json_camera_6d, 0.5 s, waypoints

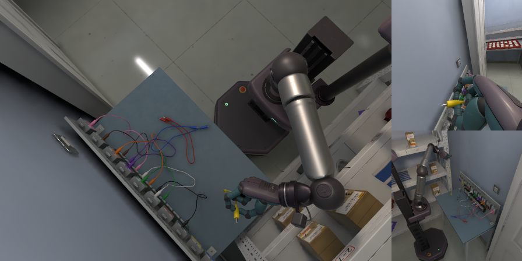R 101 212 796, -51 67 55, -75 -65 10, 0, tips 13 35 106, 24 55 107, 7 45 62, -10 43 55, -22 42 50. Base. Camera 1497, 0 -15 -99
{"arm": {"position": [0.101, 0.212, 0.796], "rotation": [-0.423, 0.363, -0.830, -0.752, -0.651, 0.098], "gripper": 0.000, "thumb": [0.013, 0.035, 0.106], "index": [0.024, 0.055, 0.107], "middle": [0.007, 0.045, 0.062], "ring": [-0.010, 0.043, 0.055], "little": [-0.022, 0.042, 0.050]}, "base": [0.000, 0.000, 0.000]}

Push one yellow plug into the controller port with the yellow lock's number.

{"arm": {"position": [0.136, 0.237, 0.924], "rotation": [-0.366, 0.465, -0.806, -0.810, -0.585, 0.030], "gripper": 0.000, "thumb": [0.018, 0.053, 0.095], "index": [0.023, 0.039, 0.094], "middle": [0.007, 0.045, 0.063], "ring": [-0.010, 0.043, 0.056], "little": [-0.021, 0.042, 0.051]}, "base": [0.000, 0.000, 0.000]}
